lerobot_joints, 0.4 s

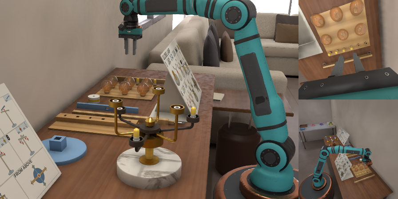R joints 8 17 78 0 85 70, 824 -101 187, 0 1 -100, 98 21 0, 29. Base. Camera -48 1437 537, 42 -85 -32, -89 -45 2
{"j1.pos": 7.6, "j2.pos": 16.9, "j3.pos": 77.9, "j4.pos": 0.3, "j5.pos": 85.1, "j6.pos": 70.2, "grip.pos": 26, "forward.pos": 0.0, "left.pos": 0.0, "turn_left.pos": 0.0}

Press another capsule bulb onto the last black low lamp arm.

{"j1.pos": 8.8, "j2.pos": 19.5, "j3.pos": 84.1, "j4.pos": 0.1, "j5.pos": 76.0, "j6.pos": 69.1, "grip.pos": 26, "forward.pos": -0.1, "left.pos": 0.0, "turn_left.pos": 0.0}
